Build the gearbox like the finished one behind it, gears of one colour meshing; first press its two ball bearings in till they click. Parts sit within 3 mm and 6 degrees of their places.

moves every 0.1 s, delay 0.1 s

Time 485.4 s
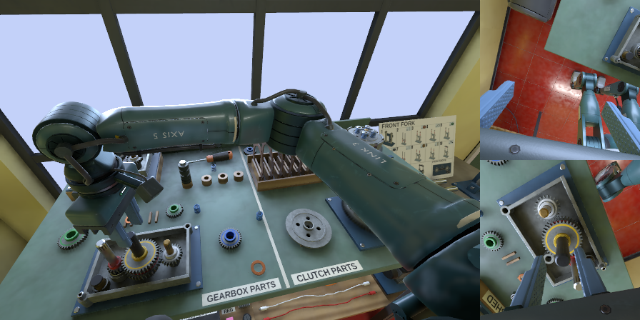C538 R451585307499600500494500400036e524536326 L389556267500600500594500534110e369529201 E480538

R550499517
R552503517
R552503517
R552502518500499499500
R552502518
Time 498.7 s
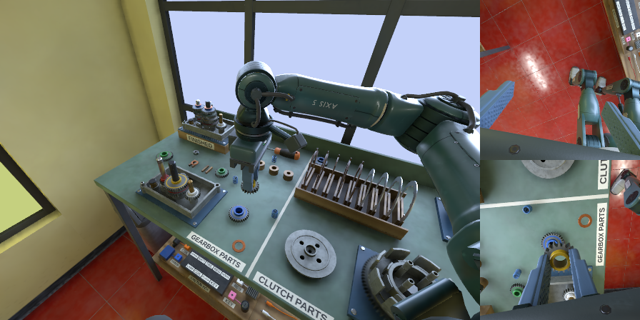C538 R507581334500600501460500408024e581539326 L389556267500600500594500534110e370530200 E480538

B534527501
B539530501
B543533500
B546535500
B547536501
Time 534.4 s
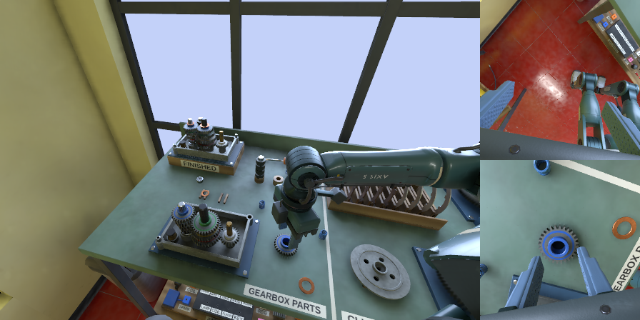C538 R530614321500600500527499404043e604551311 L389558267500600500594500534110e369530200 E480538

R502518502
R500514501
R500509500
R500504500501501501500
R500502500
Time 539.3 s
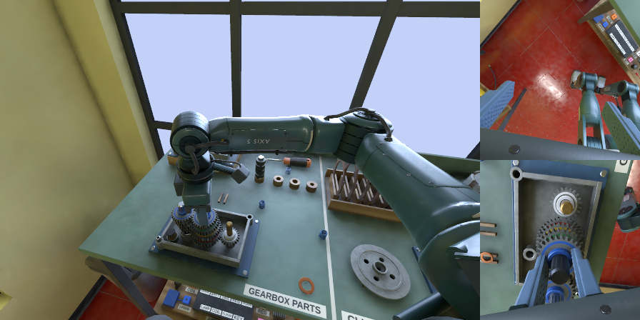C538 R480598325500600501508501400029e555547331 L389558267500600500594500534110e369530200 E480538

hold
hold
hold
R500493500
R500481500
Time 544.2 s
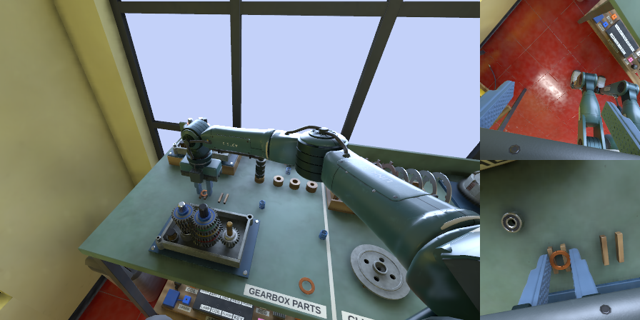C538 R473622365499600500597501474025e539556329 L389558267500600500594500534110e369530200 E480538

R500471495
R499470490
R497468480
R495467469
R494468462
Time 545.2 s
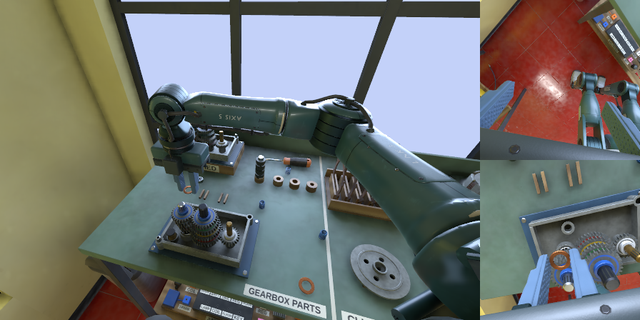C538 R469590338500600500597500474025e544542331 L389558267500600500594500534110e369530200 E480538

R498492488
hold
hold
hold
hold
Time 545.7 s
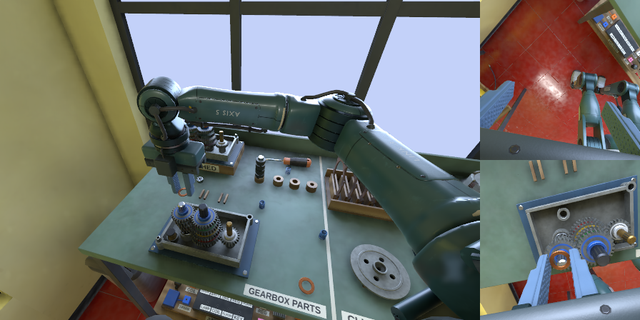C538 R468587333500600500597500474025e543540331 L389558267500600500594500534110e369530200 E480538

R498501493
R496503488
R496505488
R498507492
R499508496
R500509499
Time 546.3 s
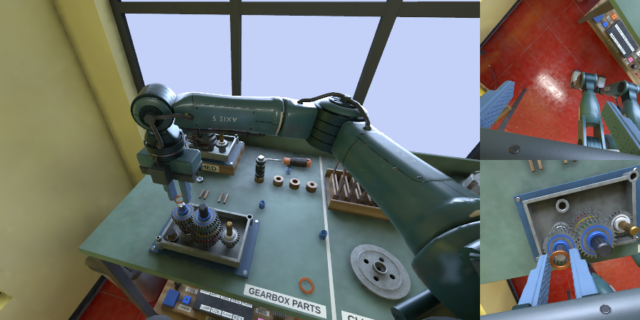C538 R467588329500600500597500474025e542541331 L389558267500600500594500534110e369530200 E480538

R500507500
R500504500
R500502501
hold
R500501500
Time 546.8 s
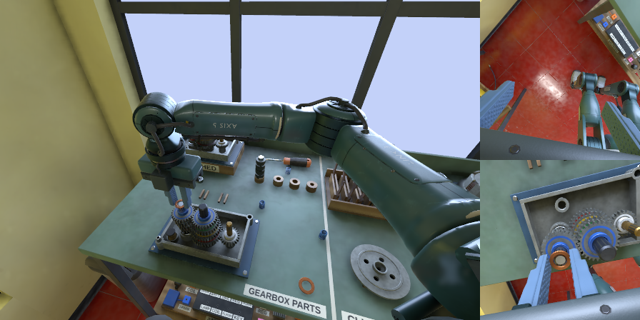C538 R467591329500600500597500474025e542543331 L389558267500600500594500534110e369530200 E480538

R500502499
R500502500
R500502501
R500502501
R500502499
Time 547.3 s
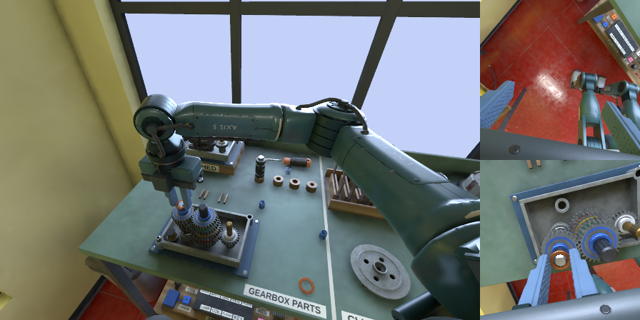C538 R467592329500600500597500474025e542543331 L389558267500600500594500534110e369530200 E480538

R500504499
R500507500
R500508501
R500507500
R500504500
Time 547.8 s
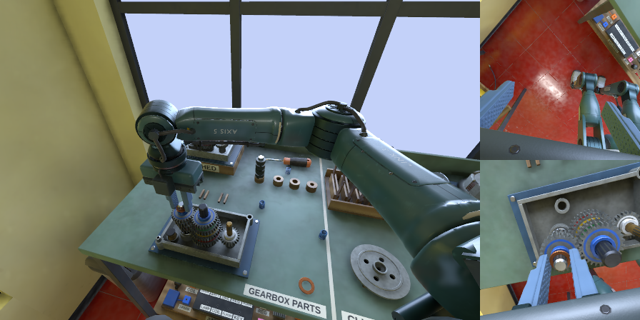C538 R467595329500600500597500474025e542545331 L389558267500600500594500534110e369530200 E480538

hold
hold
R500500500500500500510
hold
hold
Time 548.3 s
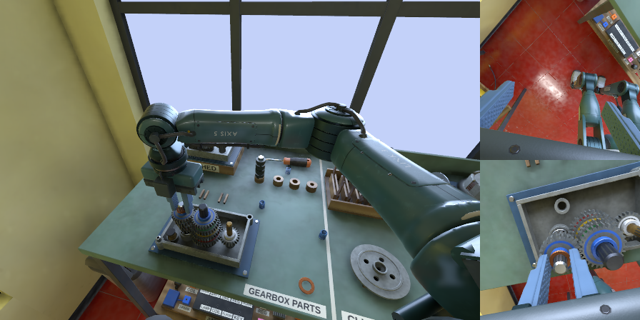C538 R467596329500600500597500474029e542545331 L389558267500600500594500534110e369530200 E480538

hold
R500493500
R500481501
R507473507500500500509
R518473519
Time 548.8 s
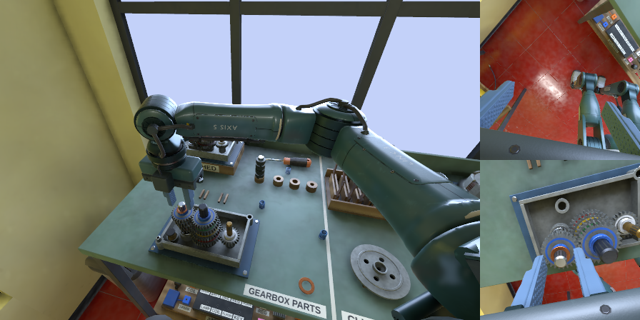C538 R467591329500600500597500474039e542543331 L389558267500600500594500534110e369530200 E480538

R529481530
R535495537
R538504540
R538508541
R538507541
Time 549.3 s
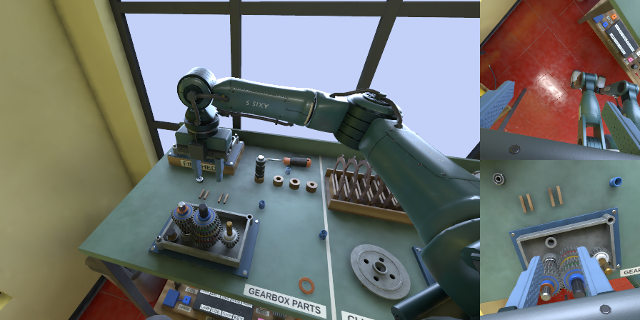C538 R484586347500600500597500474044e555540332 L389558267500600500594500534110e369530200 E480538

R538507541
R538507541
R538507540
R538507540
R537507540
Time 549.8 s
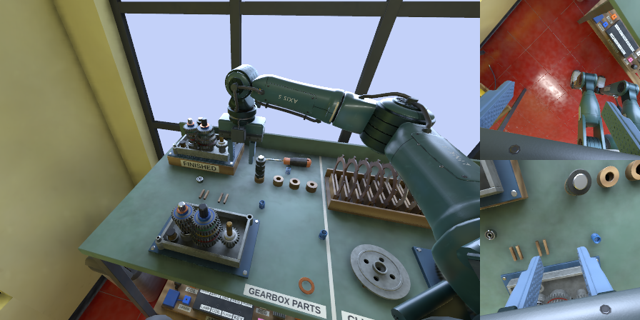C538 R504590368500600500597500474044e568542330 L389558267500600500594500534110e369530200 E480538

R533506536
R525504527
R516502517
hold
R501500502
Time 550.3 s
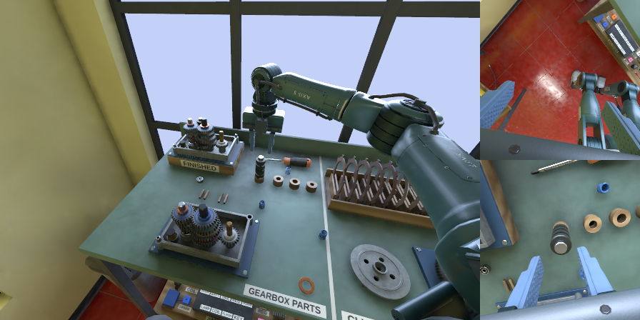C538 R518592382500600500597500474044e571542330 L389558267500600500594500534110e369530200 E480538

hold
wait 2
R500509500
R501518500
R501524500
R500522500
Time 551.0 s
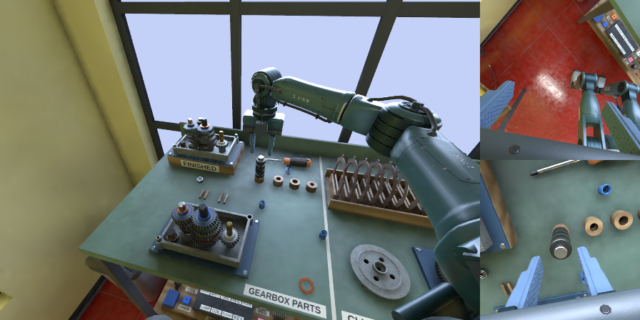C538 R518596383500600500597500474044e571544330 L389558267500600500594500534110e369530200 E480538

R499517500
R500512499
R500506500
hold
hold
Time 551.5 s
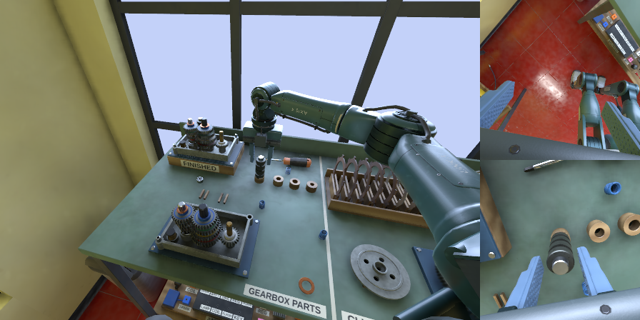C538 R518604382500600500597500474044e571547329 L389558267500600500594500534110e369530200 E480538

R500500500500499501460
R500500500500499501460
R501500500500500500462
hold
hold
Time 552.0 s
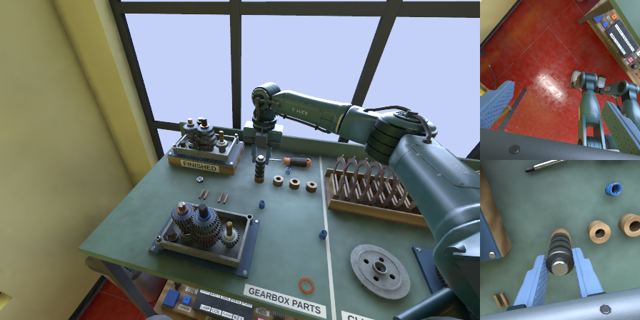C538 R518604383500600500597500475031e572547329 L389558267500600500594500534110e369530200 E480538

hold
R500490500
R499479499
R496471496
R491470491
R481475481
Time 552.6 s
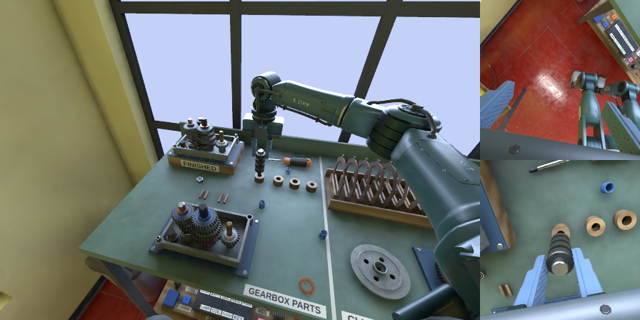C538 R517596381500600500597500475031e572544329 L389558267500600500594500534110e369530200 E480538

R471480472
R465485466
R464487465
R464488465
R464488465500500500500
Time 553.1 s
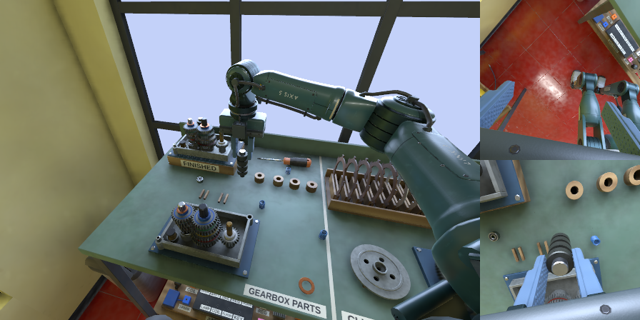C538 R501587366500600500597500475031e568541330 L389558267500600500594500534110e369530200 E480538

R463488465
R464488465e477490502
R464488465e473492502
R465493466e473495500
R471510472
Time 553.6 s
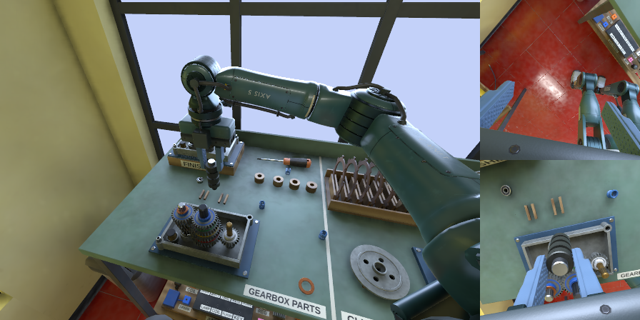C538 R481581347500600500597500475031e556539332 L389558267500600500594500534110e369531200 E480538

R480526481
R490529491
R497525497
R500514500
hold
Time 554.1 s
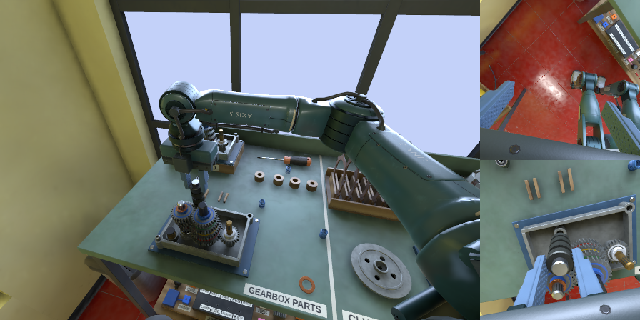C538 R474591340500600500597500475031e549541332 L389556267500600500594500534110e369530201 E480538

hold
hold
R499502500
R498506500
R499509500
R500508500
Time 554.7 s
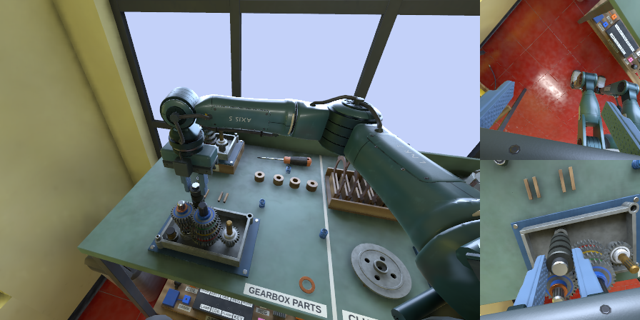C538 R474594340500600500597500475031e549542332 L389556267500600500594500534110e369530201 E480538

R500508500
R500508500
R500508500
R500507500
R499508500
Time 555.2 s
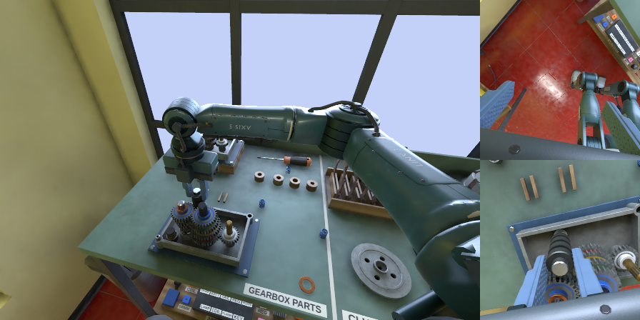C538 R474598341500600500597500475031e549545332 L389556267500600500594500534110e369530201 E480538

R499507500
hold
hold
hold
R499501500500500501510
hold
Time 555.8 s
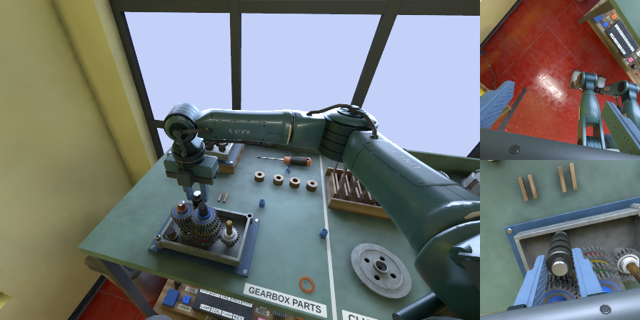C538 R474601341500600500597500475031e548546332 L389556267500600500594500534110e369530201 E480538

hold
R501501500500500500500
R501493500
R501480499
R510471501500502500483
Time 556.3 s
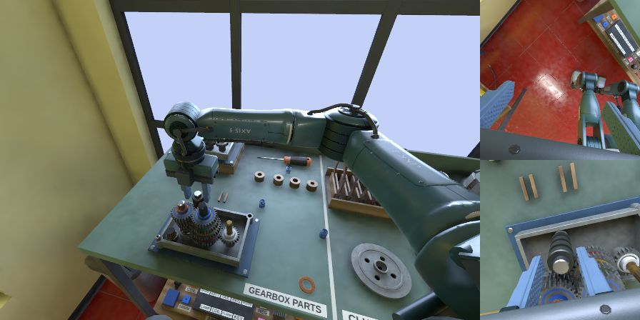C538 R474599340500600500597500475041e549546331 L389556267500600500594500534110e369530201 E480538

R527470503500505500500
R543477505500507500500
R553486506500508500500
R556494507500509500500
R557496507500510500500
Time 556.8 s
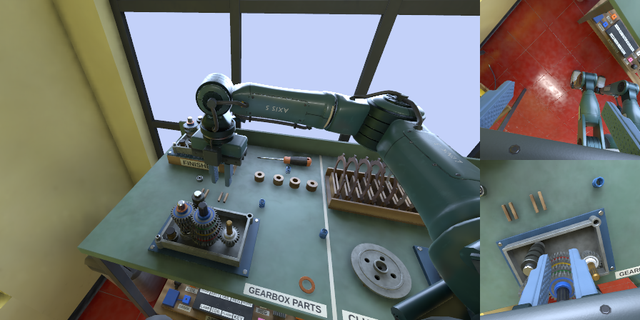C538 R493587343499600501593501464024e564540331 L389556267500600500594500534110e369530201 E480538

R557496507499510499500
R557496506499510499500
R556496507500509500500
R557495507500509500500
R557495507500510500500
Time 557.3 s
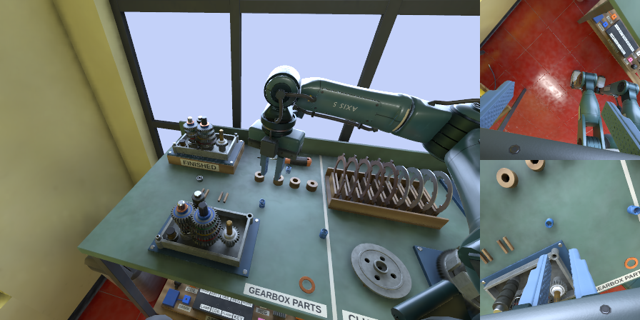C538 R523585346499600501586501448024e591540322 L389556267500600500594500534110e369530201 E480538

R557496507499510499500
R556496507499509499500
R556496507500509500500
R557495507500510500500
R557495507500510500500
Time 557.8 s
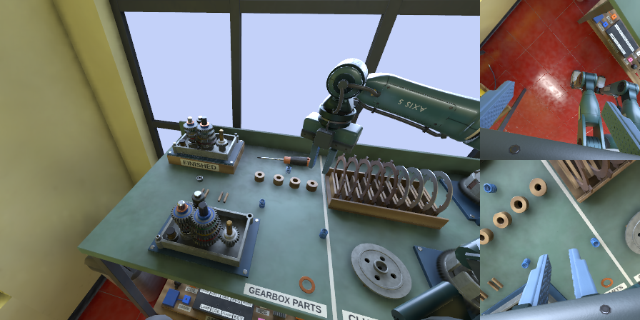C538 R553582350499600500575500434024e611540306 L389556267500600500594500534110e369530201 E480538

R556496507500510500500
R556498507500509499500
R557499507500509499500
R557500507500510500500
R557501507500510500500
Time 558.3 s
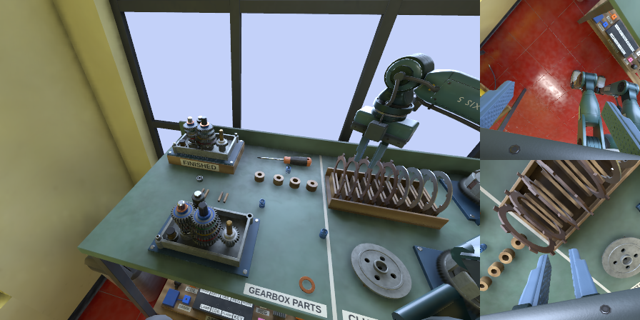C538 R584581353500600500562500422024e621539291 L389556267500600500594500534110e369530201 E480538

R556502507500509500500
R556502508500509500500
R557501508500510499500
R557501508501510499500
R557501507501510500500
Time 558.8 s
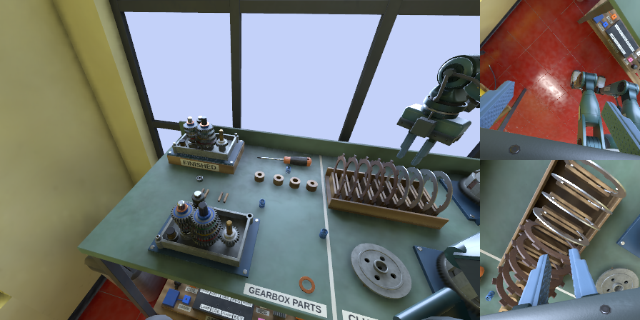C538 R614582357500600500548500412024e624539284 L389556267500600500594500534110e369530201 E480538

R557501507500509500500
R556501508500509499500
R549501508500508499500
R538501506500507499500
R523501504
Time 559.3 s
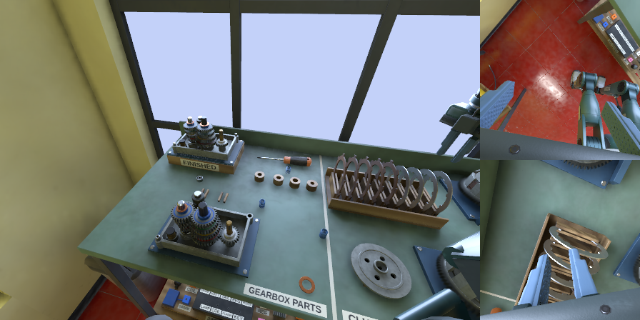C538 R642582360499600500533500405024e622539288 L389556267500600500594500534110e369530201 E480538

R510500502
hold
hold
R499500501500501500500
hold
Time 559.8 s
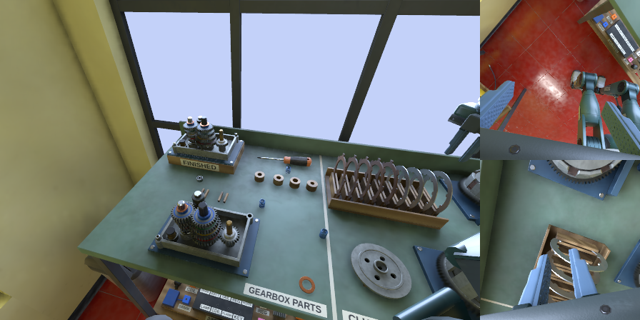C538 R647582361500600500531500405024e621539291 L389556267500600500594500534110e369530201 E480538

hold
B500499496
B498496483
B496493465
B494489448
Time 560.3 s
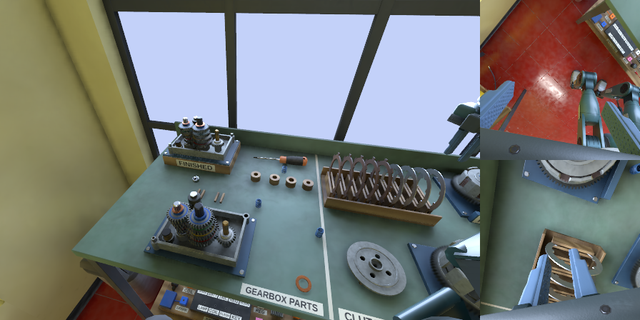C538 R647582361500600500530500405024e620539293 L389557267500600500594500534110e370530199 E480538

B493487439
B493486435
B493487439
B494489449
B496493465
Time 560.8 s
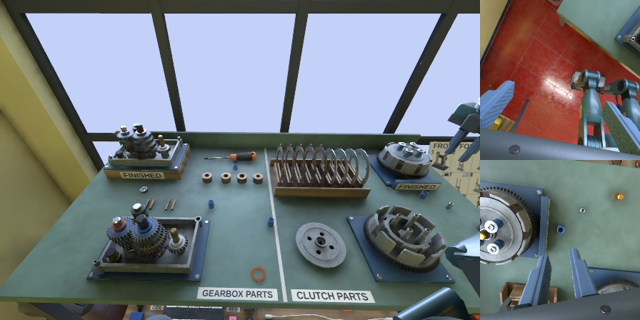C538 R647582361500600500530500405024e619539294 L389556267500600500594500534110e369529198 E480538

B499497483
hold
hold
hold
hold
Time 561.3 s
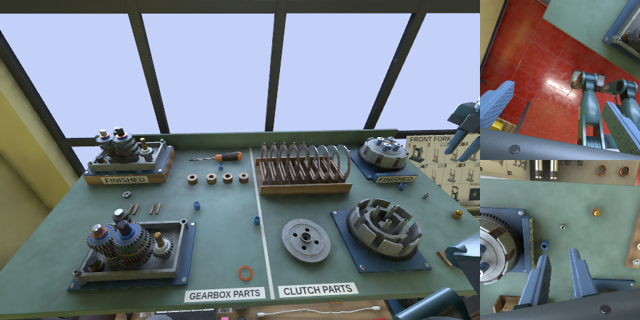C538 R647582361500600500530500405024e621539291 L389556267500600500594500534110e369530201 E480538

hold
hold
R500509500
R500520500
R501532500
R501539499
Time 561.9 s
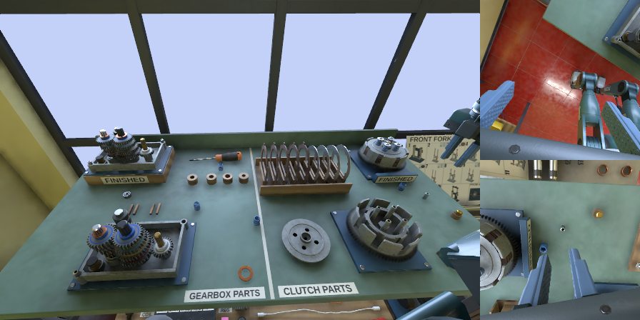C538 R647588361500600500530500405024e621540291 L389556267500600500594500534110e369530201 E480538

R501543499
R501541500
R501532500
R501522500
R500511500
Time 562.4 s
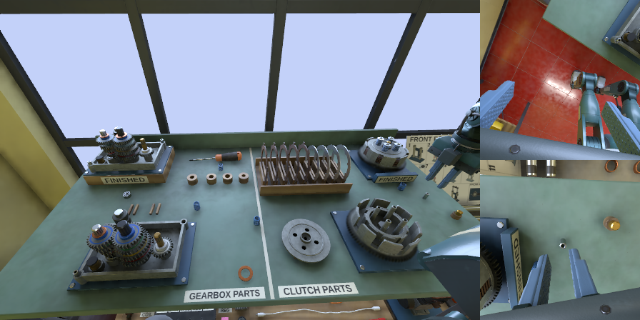C538 R647608360500600500530500405024e621543290 L389556267500600500594500534110e369530201 E480538

hold
hold
hold
R500508498
R500516496
R500519497
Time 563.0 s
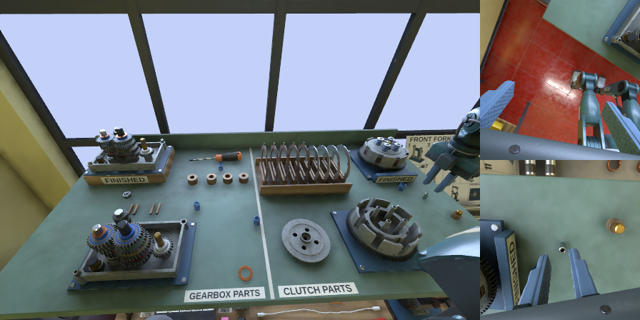C538 R647612360500600500530500405024e621544291 L389556267500600500594500534110e369530201 E480538

R500517499
R500514500
R500510500500501500500
R500505500
hold
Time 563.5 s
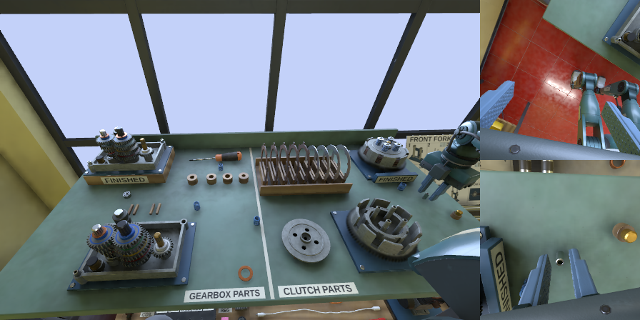C538 R647619359500600500529500404024e620545291 L389556267500600500594500534110e369530201 E480538

hold
R500500500500500500476
hold
hold
hold
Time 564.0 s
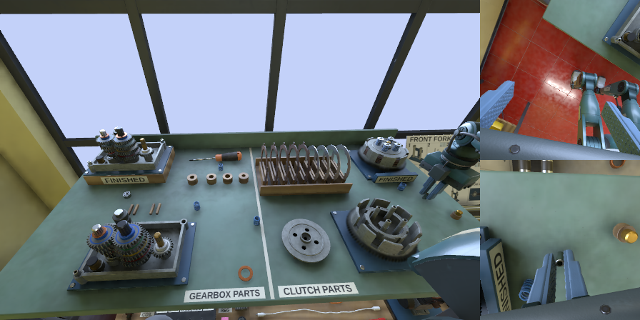C538 R647619359500600500529500404009e620545291 L389556267500600500594500534110e369530201 E480538

hold
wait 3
R500487500
R498474499
R487466497
R473466495
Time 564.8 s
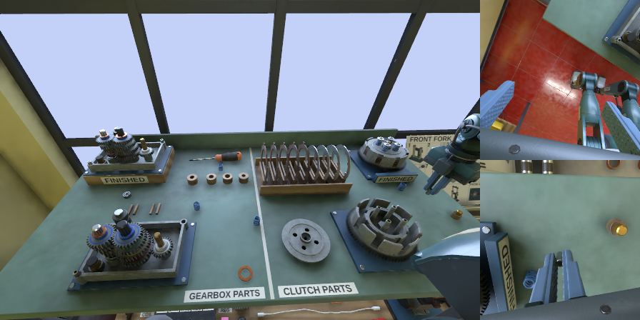C538 R646612359500600500529500404008e621544290 L389556267500600500594500534110e369530201 E480538

R459474494
R451485493
R447491492
R446492491
R446493491
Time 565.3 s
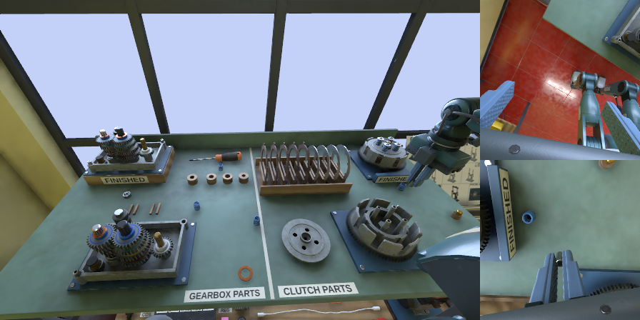C538 R623602356500600500529500404009e625539281 L389556267500600500594500534110e369530201 E480538

R446493492
R446494492
R446495492
R446497492
R446498492
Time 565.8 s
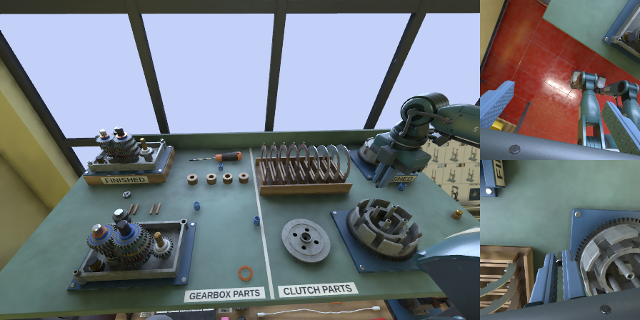C538 R594598352500600500529500404009e625539282 L389556267500600500594500534110e369530201 E480538

R446500492
R447502492
R447503492e486508526
R446504492e484506528
R446504493e480508530
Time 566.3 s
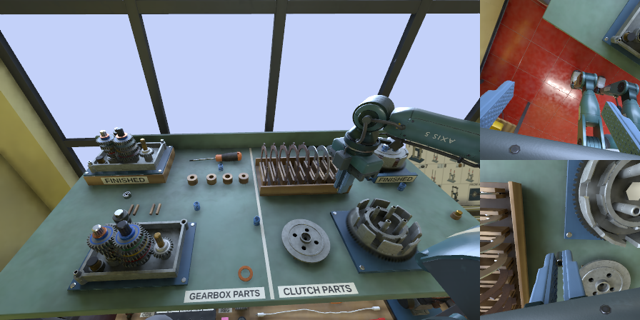C538 R566599347500600500529500404009e620544293 L389557267500600500594500534110e369530201 E480538

R446504493500499500500
R447503492
R447503492500500500500
R447504492
R446504492
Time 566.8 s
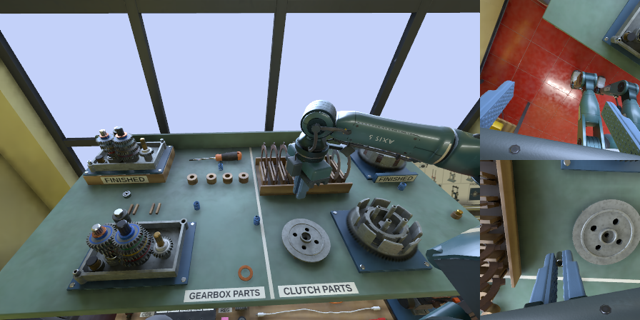C538 R537601343500600500530500404009e607548309 L389556267500600500594500534110e369529201 E480538

R447504493
R446504492
R446503492
R446503492
R447504493
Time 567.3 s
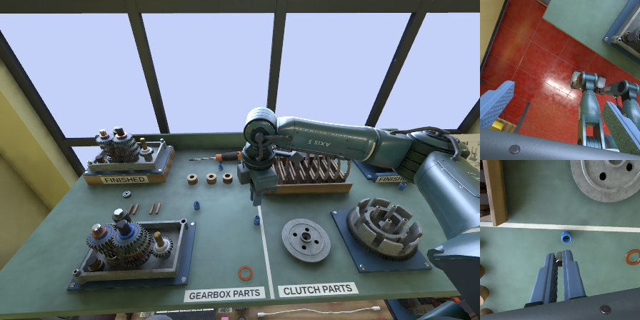C538 R508603339500600500529500404009e584554324 L389556267500600500594500534110e369529201 E480538

R447504493
R447503492
R446503492
R447504492
R449504493
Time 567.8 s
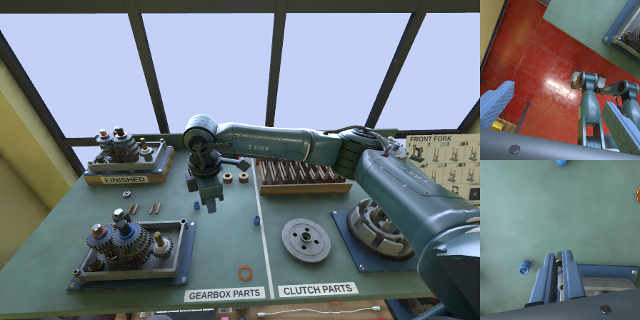C538 R477605335500600500529500404009e551556330 L389556267500600500594500534110e369529201 E480538

R459502494
R471501496
R485501498
hold
hold
